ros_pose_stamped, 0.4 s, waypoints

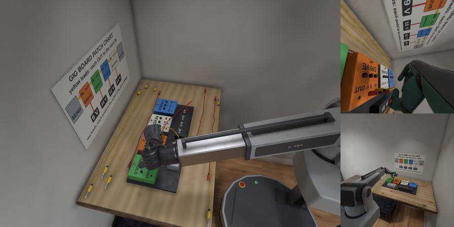R 727 76 149, -19 -67 -71, 78 -54 31, 8, tips 17 29 104, 18 67 105, 7 36 87, -8 31 78, -18 32 71. Base. Camera 468 597 902, 24 -65 -72, -94 -34 -1
pose: {position: {x: 0.7269, y: 0.0759, z: 0.1487}, orientation: {x: 0.844, y: 0.380, z: -0.242, w: 0.290}}
gripper: {position: 0.0082}
thumb: {thumb_x: 0.0169, thumb_y: 0.0285, thumb_z: 0.1042}
index: {index_x: 0.0175, index_y: 0.0671, index_z: 0.1055}
middle: {middle_x: 0.0065, middle_y: 0.0363, middle_z: 0.0866}
ring: {ring_x: -0.0083, ring_y: 0.0314, ring_z: 0.0783}
little: {little_x: -0.0180, little_y: 0.0323, little_z: 0.0706}
base: {forward: 0.0000, left: 0.0000, turn_left: 0.000}

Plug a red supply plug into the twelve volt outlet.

pose: {position: {x: 0.7269, y: 0.0395, z: 0.1919}, orientation: {x: 0.942, y: 0.231, z: -0.099, w: 0.221}}
gripper: {position: 0.0078}
index: {index_x: 0.0172, index_y: 0.0671, index_z: 0.1053}
middle: {middle_x: 0.0065, middle_y: 0.0365, middle_z: 0.0868}
ring: {ring_x: -0.0084, ring_y: 0.0314, ring_z: 0.0780}
little: {little_x: -0.0175, little_y: 0.0325, little_z: 0.0710}
base: {forward: 0.0000, left: 0.0001, turn_left: 0.000}
